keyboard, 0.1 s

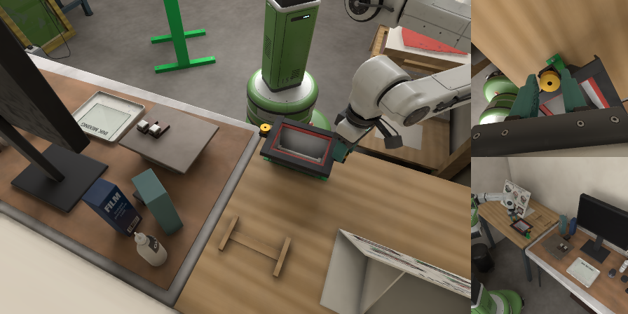R 263 561 411, 0 100 0, -76 0 -65, 34. Base. Camera 692, -2 81 58, 100 3 0

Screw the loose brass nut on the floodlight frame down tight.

> r1 q12
